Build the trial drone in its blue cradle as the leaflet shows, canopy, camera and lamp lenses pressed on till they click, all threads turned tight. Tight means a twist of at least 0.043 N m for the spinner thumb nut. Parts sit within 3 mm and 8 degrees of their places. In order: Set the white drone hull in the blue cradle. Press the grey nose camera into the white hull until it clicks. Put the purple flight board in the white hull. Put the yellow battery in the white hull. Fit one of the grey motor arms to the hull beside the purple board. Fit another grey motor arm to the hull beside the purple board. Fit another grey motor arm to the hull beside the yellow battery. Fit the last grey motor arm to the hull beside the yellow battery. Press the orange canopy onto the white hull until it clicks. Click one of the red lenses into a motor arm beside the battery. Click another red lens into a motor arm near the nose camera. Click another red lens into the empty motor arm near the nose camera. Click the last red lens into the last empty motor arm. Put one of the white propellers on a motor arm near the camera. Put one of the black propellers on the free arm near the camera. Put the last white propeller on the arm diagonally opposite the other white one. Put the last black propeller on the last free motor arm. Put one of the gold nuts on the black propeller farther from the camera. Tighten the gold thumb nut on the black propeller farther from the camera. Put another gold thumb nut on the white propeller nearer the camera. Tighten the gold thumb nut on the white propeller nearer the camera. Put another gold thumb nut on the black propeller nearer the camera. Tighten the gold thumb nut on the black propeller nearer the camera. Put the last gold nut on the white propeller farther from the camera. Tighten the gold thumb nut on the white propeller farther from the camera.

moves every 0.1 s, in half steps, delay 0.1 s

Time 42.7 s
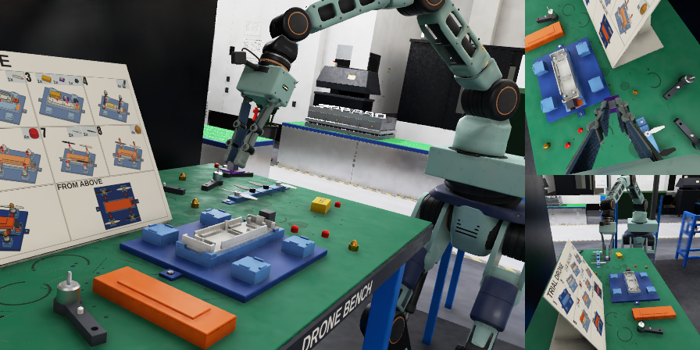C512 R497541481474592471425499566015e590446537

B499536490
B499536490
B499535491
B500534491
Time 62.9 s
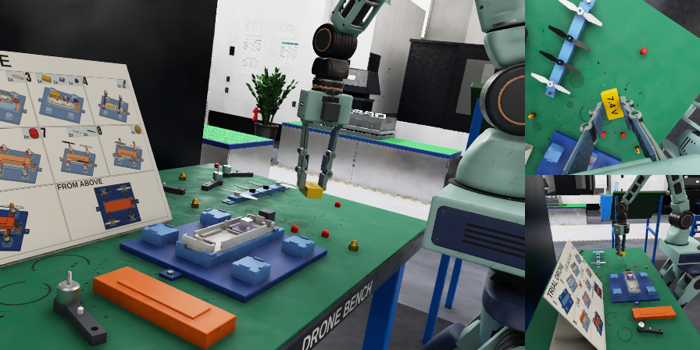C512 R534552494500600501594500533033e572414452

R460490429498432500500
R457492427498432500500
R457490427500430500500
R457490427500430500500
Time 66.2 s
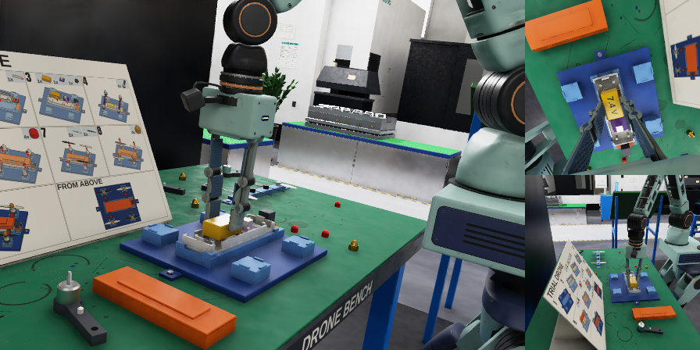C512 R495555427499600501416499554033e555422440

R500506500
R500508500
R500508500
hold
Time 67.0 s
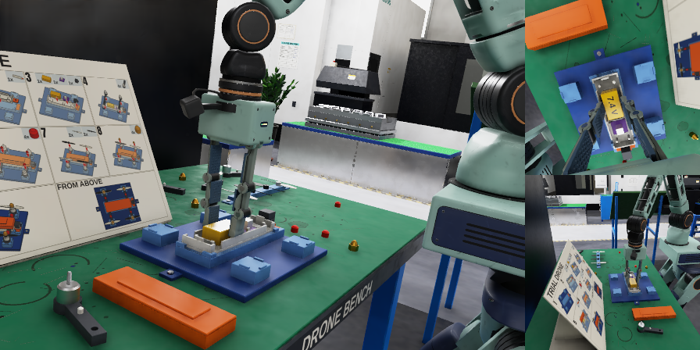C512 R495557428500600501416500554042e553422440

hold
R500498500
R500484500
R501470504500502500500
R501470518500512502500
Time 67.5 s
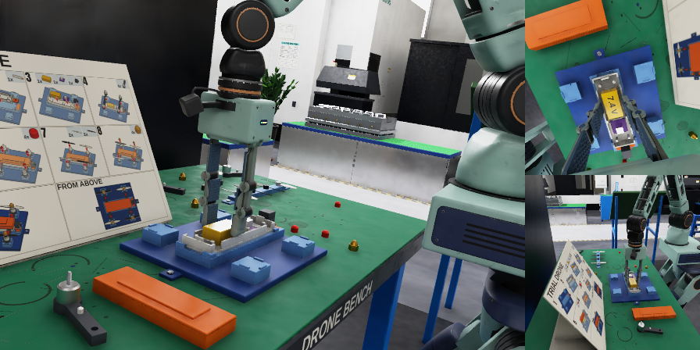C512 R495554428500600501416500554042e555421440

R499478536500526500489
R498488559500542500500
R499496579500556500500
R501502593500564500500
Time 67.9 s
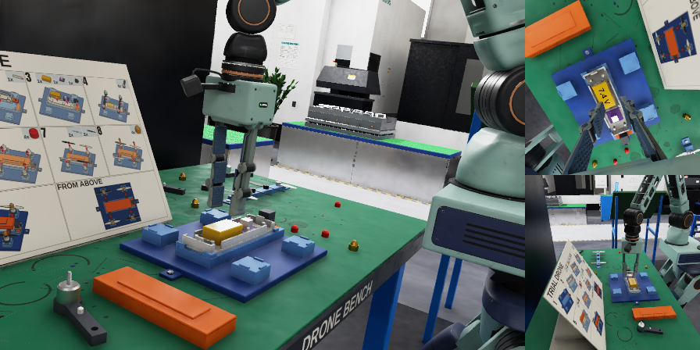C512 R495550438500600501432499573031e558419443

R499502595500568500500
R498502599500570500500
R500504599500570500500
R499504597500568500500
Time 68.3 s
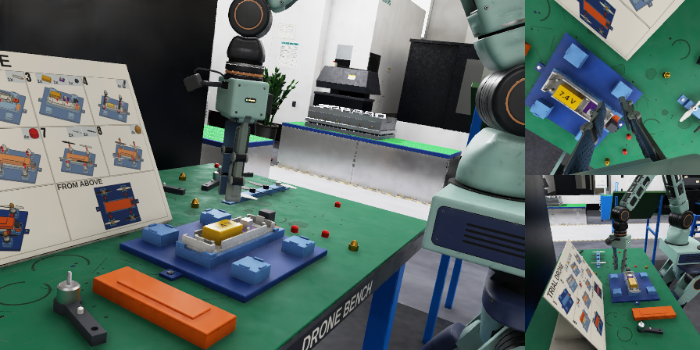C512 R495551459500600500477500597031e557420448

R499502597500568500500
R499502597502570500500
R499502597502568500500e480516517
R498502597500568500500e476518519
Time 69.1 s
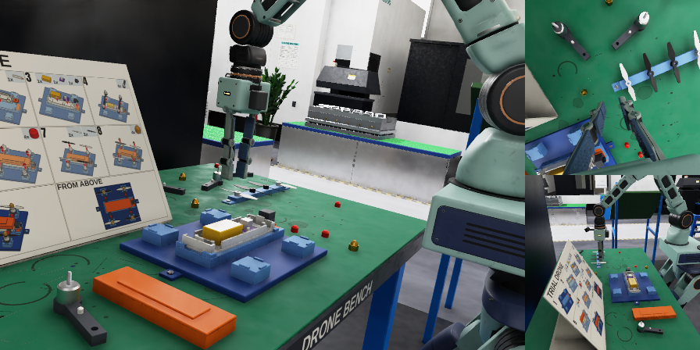C512 R495552502501600500575500566031e548429460

R499502597502568502500
R499502597500568502500
R500502599500570500500
R499504597502570500500
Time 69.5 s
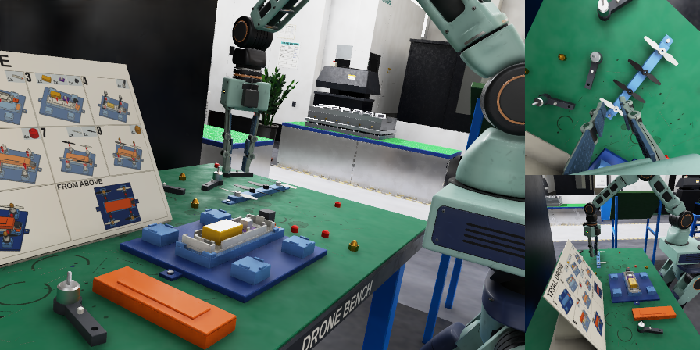C512 R495552524500600499598500519031e542437469

R498504597502570500500
R499502595500568502500
R500504599500568502500
R499504597502566500500
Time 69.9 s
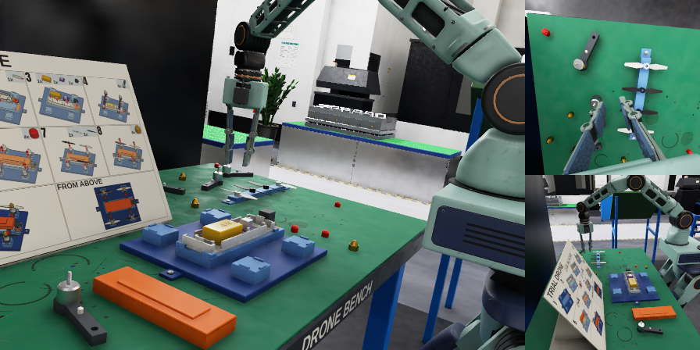C512 R495552546500600499594500465031e538450480

R499504593502566500500
R500504583502560502500
R500506573502550502500
R500512555500538500500
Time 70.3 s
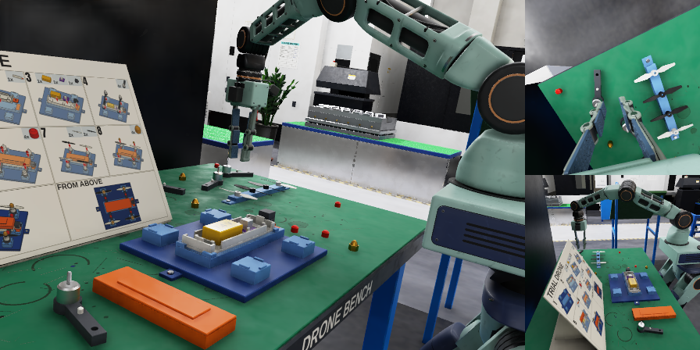C512 R495553565500600500567500426031e537465493

R499520536500526500500
R501522520502514502500
R499518506502504502500
R498510502
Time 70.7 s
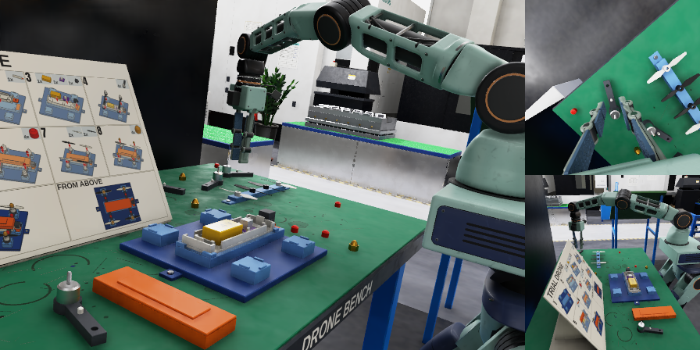C512 R495557572500600500554500416031e538472498

R500504500500500500500
hold
R500500500
hold
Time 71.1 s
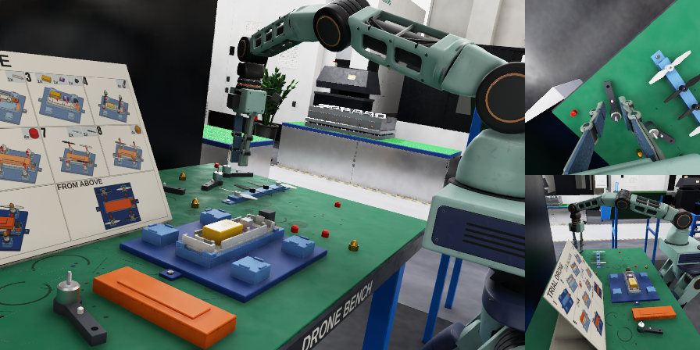C512 R495558572500600500554500416031e538472498

hold
hold
R500516502502500500500
R503530504
R502536502
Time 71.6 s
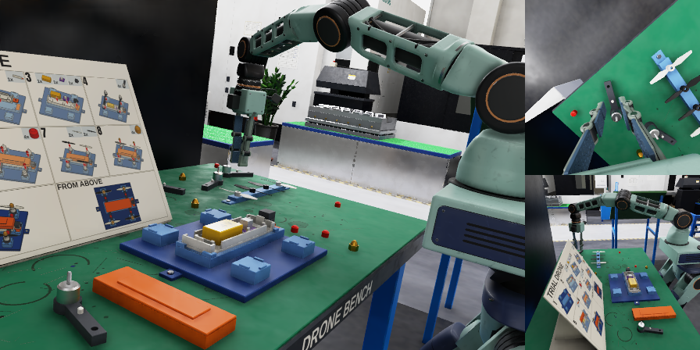C512 R495560572500600500554500416031e538474498

R500532500
R500522500
R500512500
R500506500
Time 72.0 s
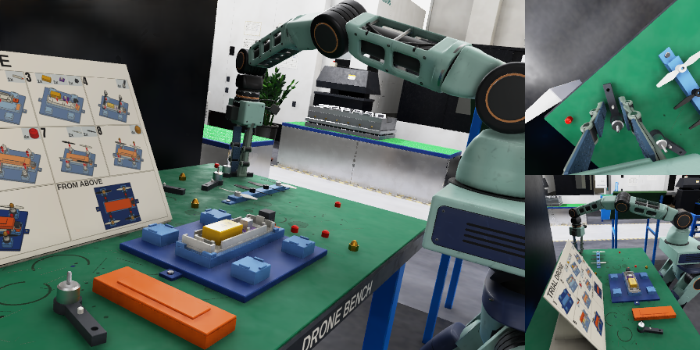C512 R495566573500600500554500416031e537476498

hold
R500502500500500500478
hold
hold
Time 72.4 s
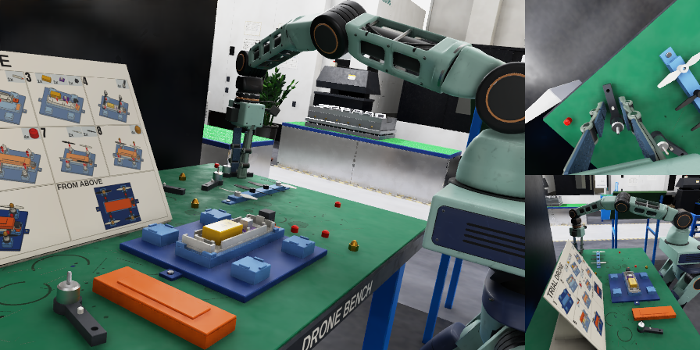C512 R495567573500600501554500416028e537476498

R500500500
hold
hold
R500500500500500500494
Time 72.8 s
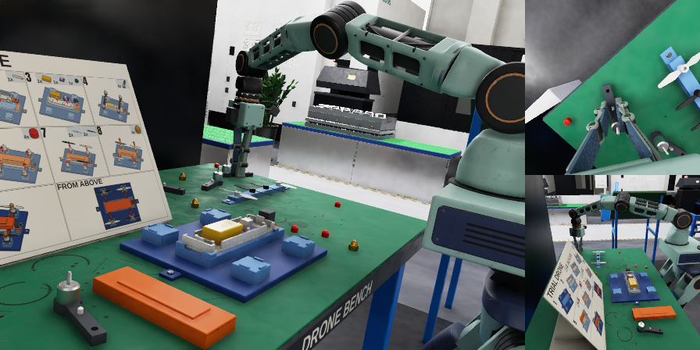C512 R495567573500600500554500416015e537476498

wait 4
R501478496500498500500
R502458488500494500500
R505452467500486500500
R510460442500474500500
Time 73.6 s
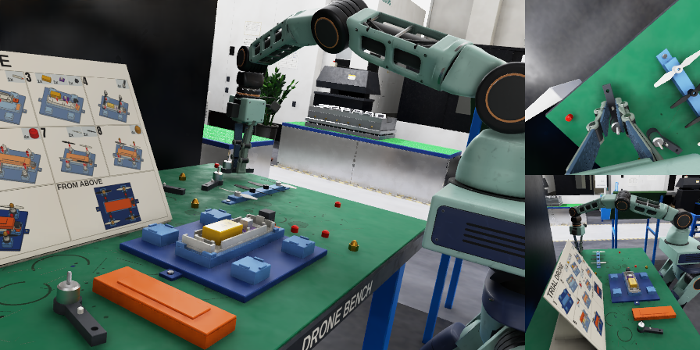C512 R496561571500600501557501418015e537468494

R514470409500460500500
R520482386500452498500e498406411
R521490378500448498500
R523492374499446496500
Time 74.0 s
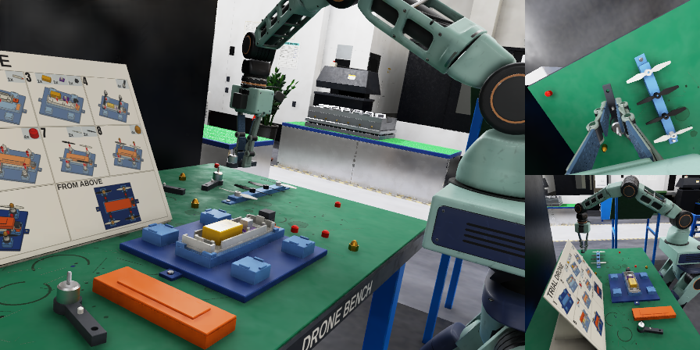C512 R499556550499600501580502439015e538447476

R523492376497446496500
R523492374498444498500
R523492378498446498500
R523492376498446498500
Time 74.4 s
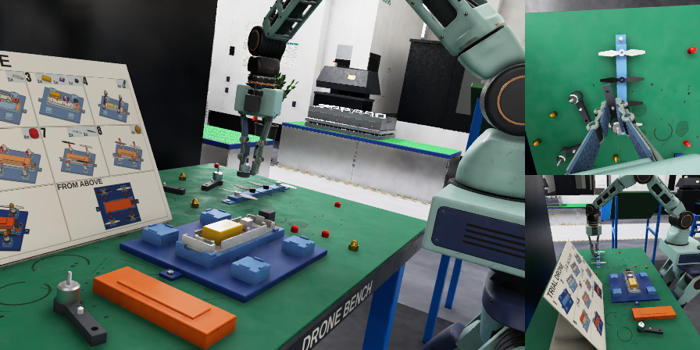C512 R504554522499600501597501477015e546431461

R521492376498446498500
R521492378498448498500
R521494376498446498500
R523492374500446498500
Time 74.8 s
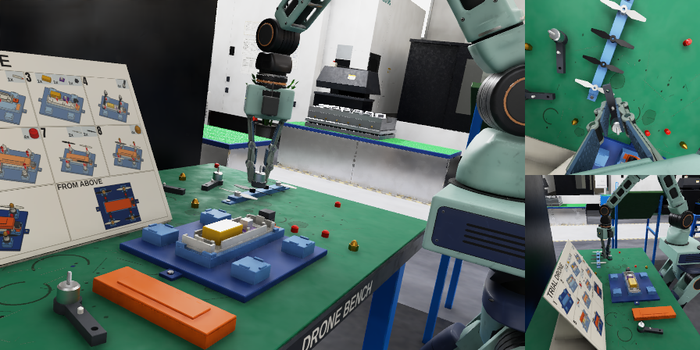C512 R509553494499600501598501519015e557421450

R523492376500446498500
R521494378498448498500
R523494378498448498500
R522492382498448498500
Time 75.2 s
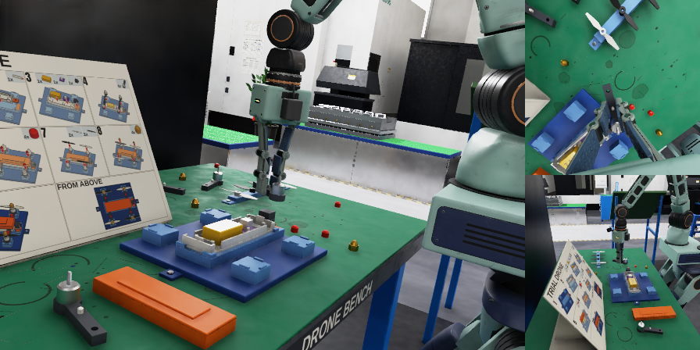C512 R513551467499600501582500557015e567415441

R519496394498454498500
R516502413498462498500
R511510436498472500500
R506518457498482500500
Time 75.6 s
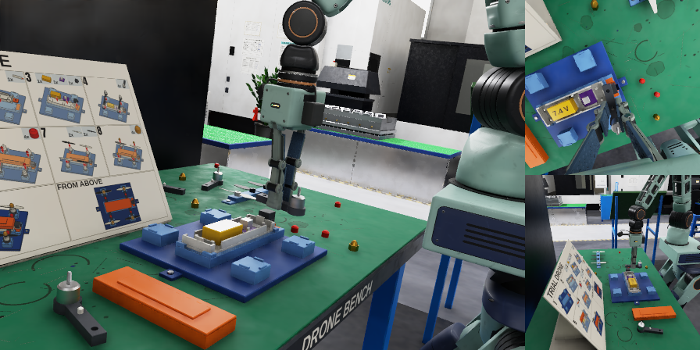C512 R517551445500600501559499581015e572413436

R503522479
R501520494498498498500
R500510500
hold
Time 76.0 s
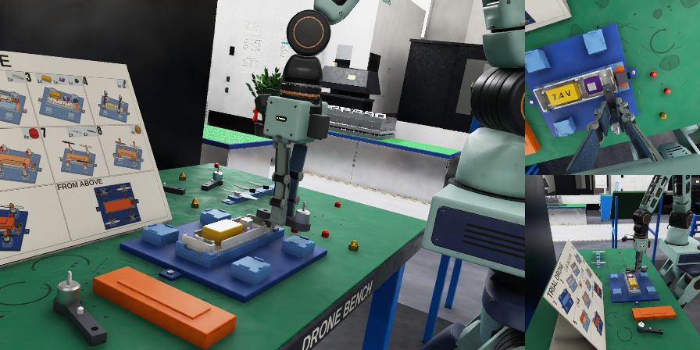C512 R518555441500600500554500584015e569415436

R500500500
hold
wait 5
R500502500
R502506502500500502500
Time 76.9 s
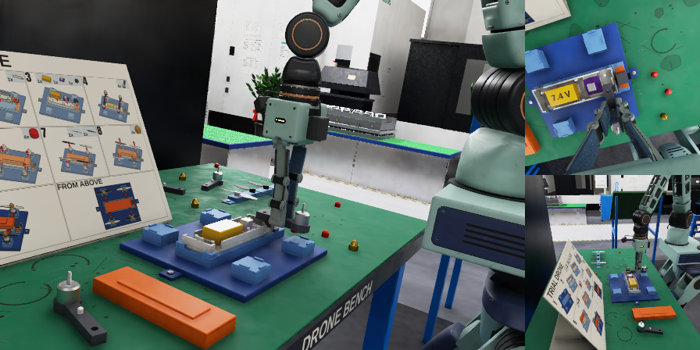C512 R518556441500600500555500584015e569415436

R502508502
R502508500
R500508500
R500500500
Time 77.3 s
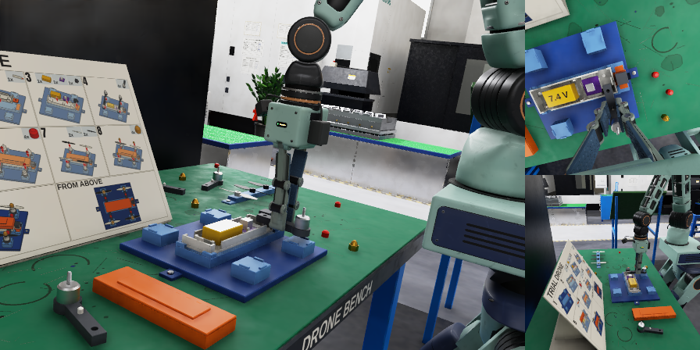C512 R518557441499600500555500584015e568415436

hold
hold
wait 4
R498500500
R496502499500498500500
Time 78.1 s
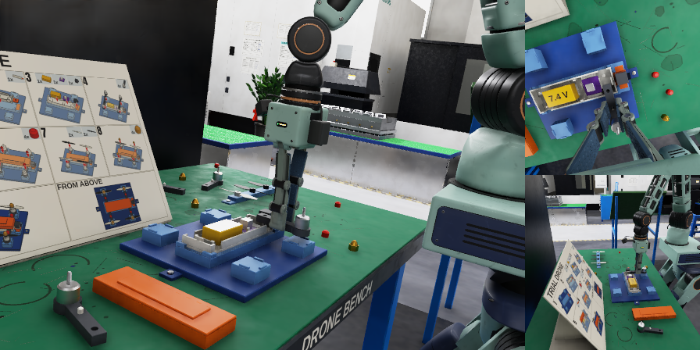C512 R518557441499600500555500584015e568415436

hold
R502502498
R502502500
R501502504
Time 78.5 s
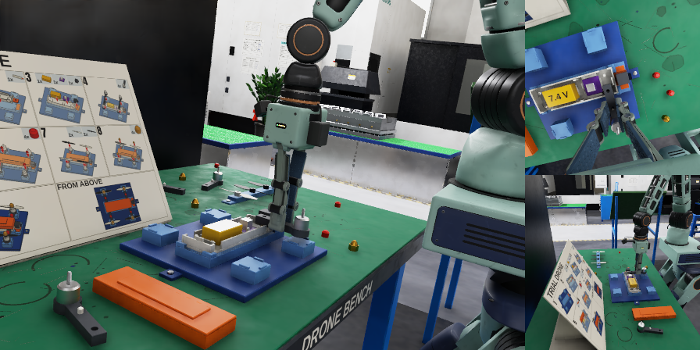C512 R518558441499600500554500584015e567415436

R501502504500500498500
R502502500
hold
R500502498
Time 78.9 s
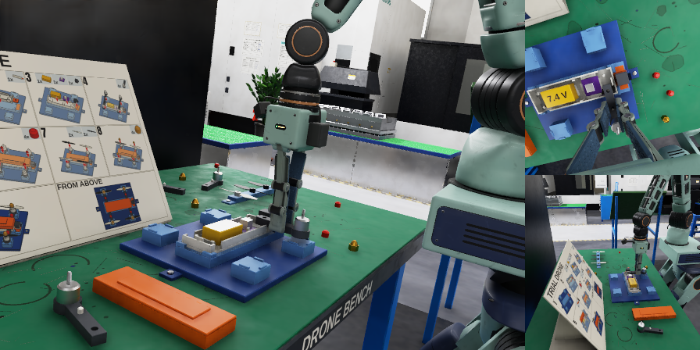C512 R518558441500600500554500584015e567415436

R498504500
hold
R500502500
R500502500
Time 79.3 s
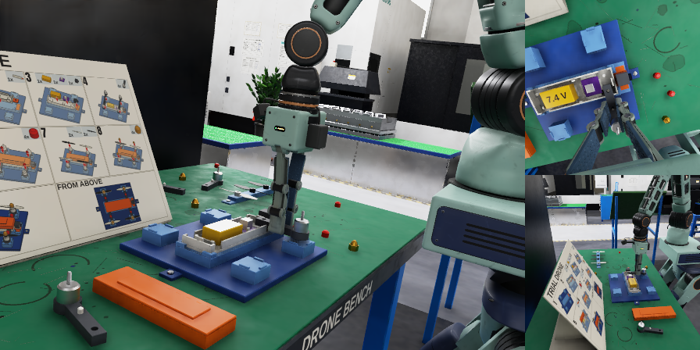C512 R518559441500600500554500584015e566416436

R500504500
hold
R500502500
R500502500
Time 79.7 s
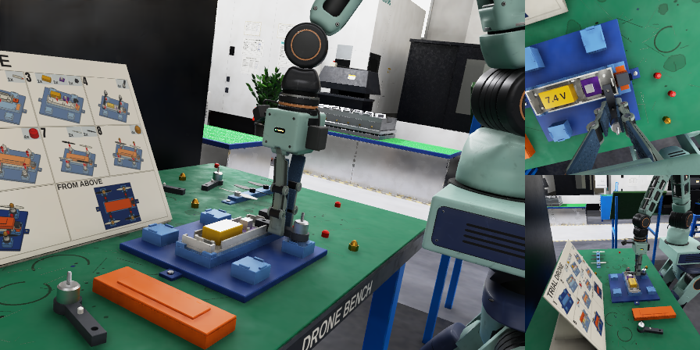C512 R518559441500600500554500584015e565416436

R500504500
hold
R500502500
hold
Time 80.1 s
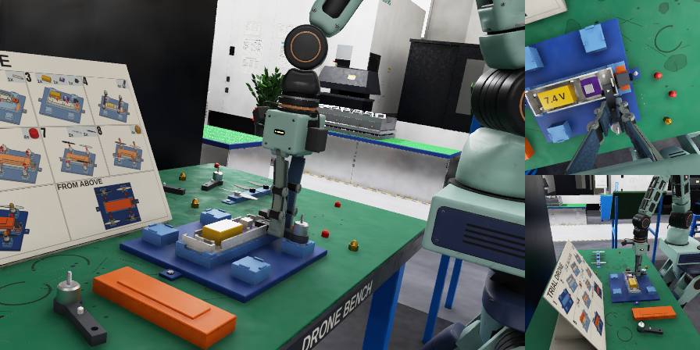C512 R518560441500600500554500584015e565416436

hold
R500500500500500500510
R500500500500500500509
hold
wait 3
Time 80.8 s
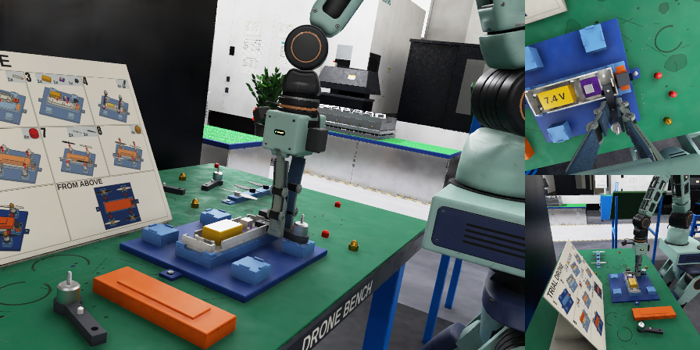C512 R518560441500600500554500584024e565416436

R500496500
R500480500
R498464502
R494462515500506500500
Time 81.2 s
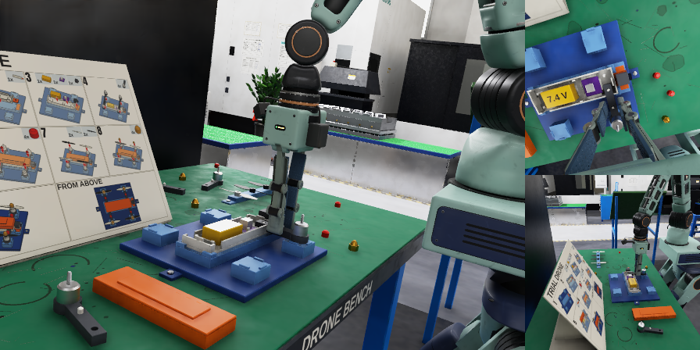C512 R518556441500600500554500584024e569415436

R487472534500514500507
R473482564500526500500
R462488590500536500500
R456492607500542498500
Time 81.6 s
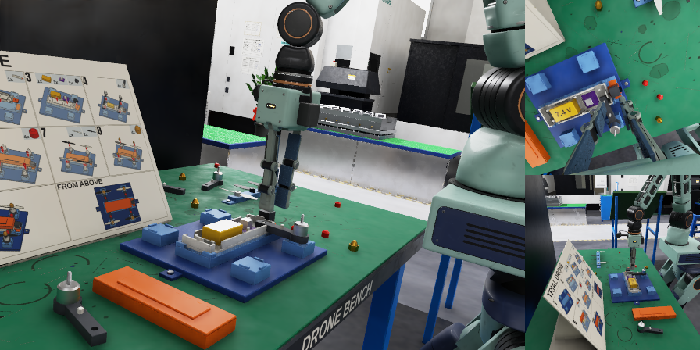C512 R513551455500600500569500573031e568415440

R454494616500546500500
R454498618502546500500
R452498618502546500500
R452496616502546502500
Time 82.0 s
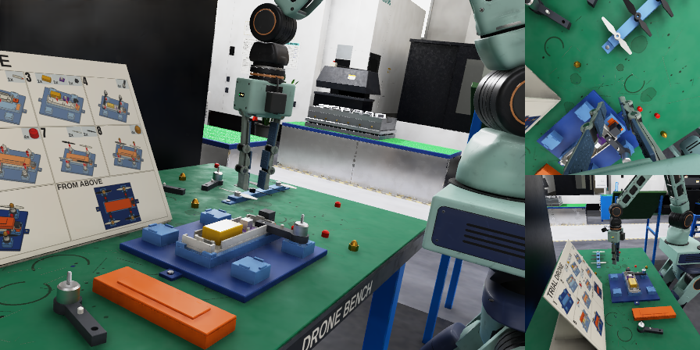C512 R502550481501600499590500544031e557421447

R454496616502546502500
R452496618502546502500
R452498616500544502500
R454496616500546502500
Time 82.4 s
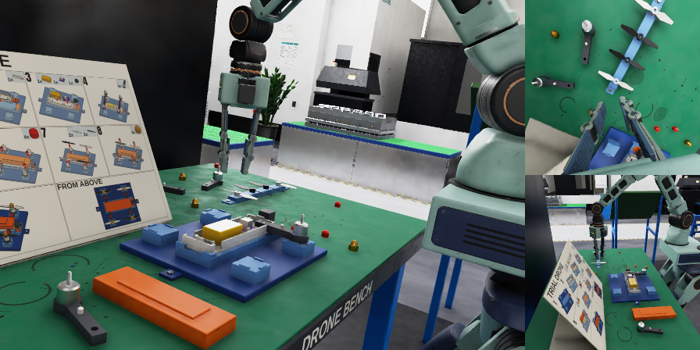C512 R492549507500600499599500510031e545431457

R455498611502544502500
R460506601502540502500
R466518586502534502500
R476532560502524502500
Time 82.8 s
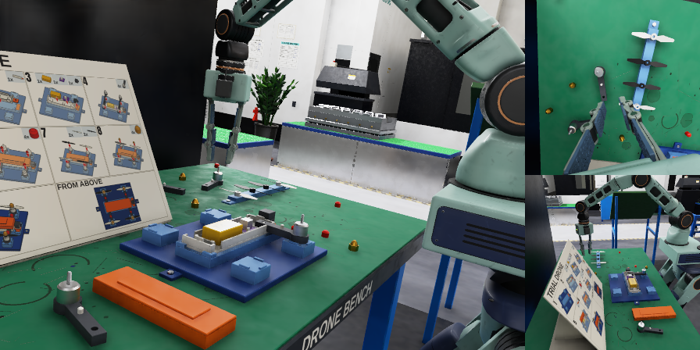C512 R483550529500600500598499479031e536445469

R485540534500514502500
R492534513
R499524504
R500512500
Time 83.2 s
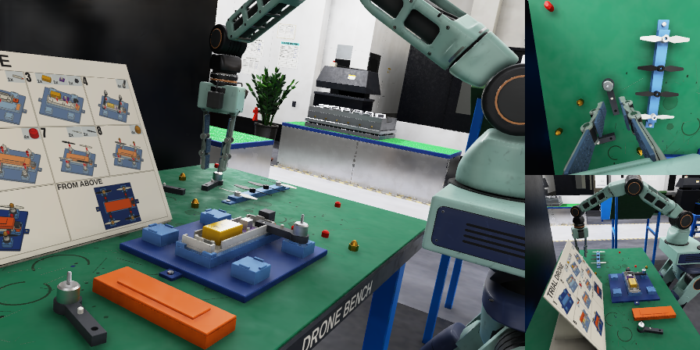C512 R481557534500600499596500473031e533451473

hold
hold
hold
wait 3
R500516502502502500500
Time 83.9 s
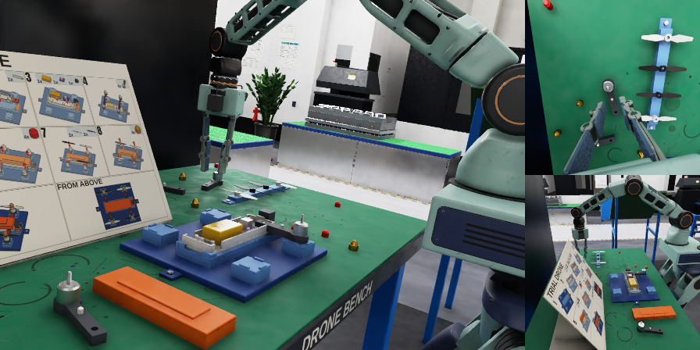C512 R481558534500600500596500473031e533451473

R500532502
R500538502
R502532502
R500522500
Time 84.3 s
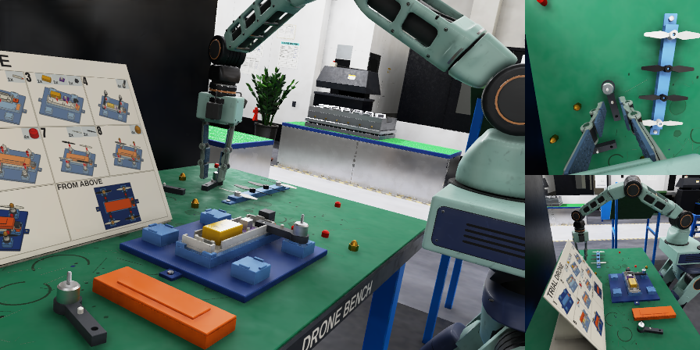C512 R481564534500600501596500473031e531455474

R500512498
R500506500
hold
hold
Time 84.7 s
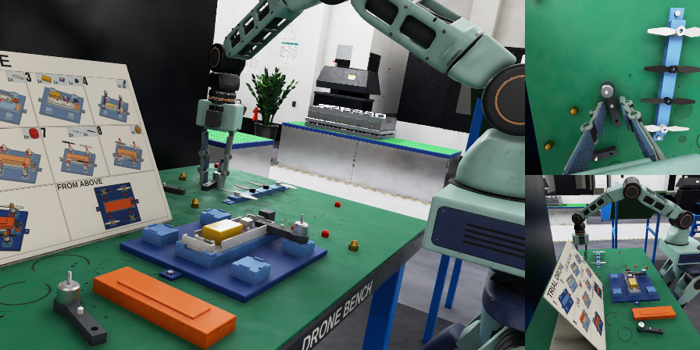C512 R481567534500600501596500473031e531455474

R500500500500500500478
hold
hold
hold
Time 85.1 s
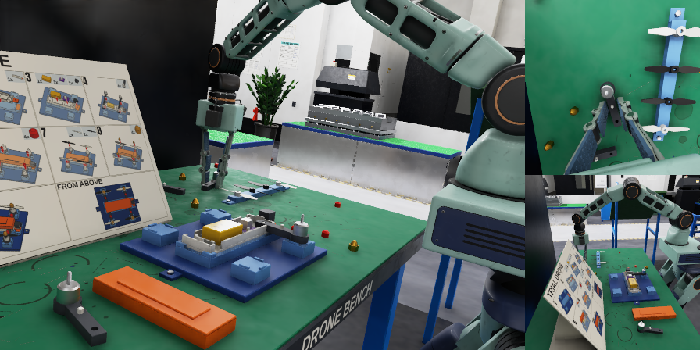C512 R481567534500600501596500473015e531455474

hold
hold
R500500500500500500494
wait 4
R499480496500498500500
R503460490500496500500
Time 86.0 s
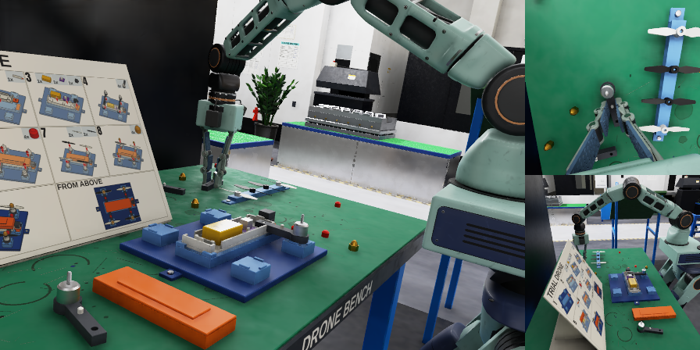C512 R481566534500600501596500473015e531454474

R506452473500488500500
R509460452500478498500
R515468423500464498500
R520478400500454498500e526440440
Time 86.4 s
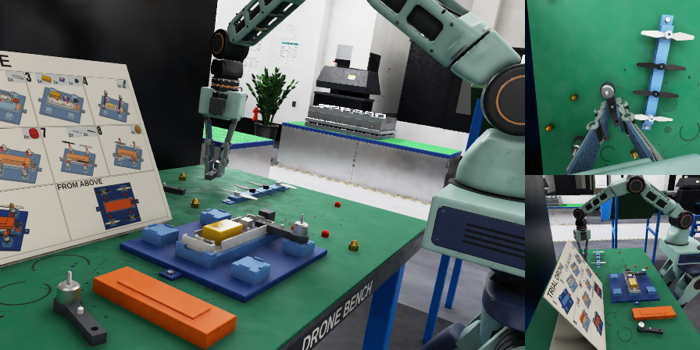C512 R483557526500600501599501485015e536444467

R523484388500448498500
R524488386500448498500
R524488386498446498500
R524488386498446498500
